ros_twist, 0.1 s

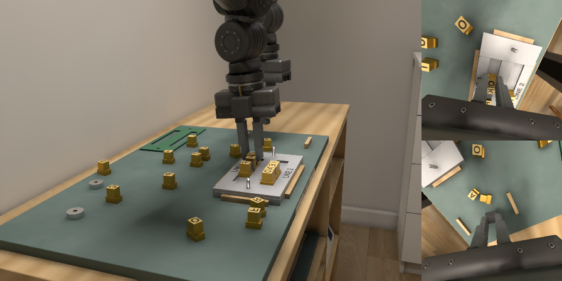R 474 -190 90, -3 0 -100, 98 -20 -2, 15. L 433 3 55, -10 -1 -100, -99 -7 10, 15. Base. Camera 165 732 307, 42 -86 -28, -90 -43 -3

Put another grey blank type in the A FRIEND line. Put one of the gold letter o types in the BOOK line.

right_twist: {linear: {x: 0.000, y: 0.000, z: 0.000}, angular: {x: 0.00, y: 0.00, z: 0.00}}
right_gripper: {position: 0.000}
left_twist: {linear: {x: -0.009, y: -0.006, z: -0.002}, angular: {x: 0.00, y: -0.27, z: 0.01}}
left_gripper: {position: 0.000}
cmd_vel: {linear: {x: 0.000, y: 0.000}, angular: {z: 0.00}}
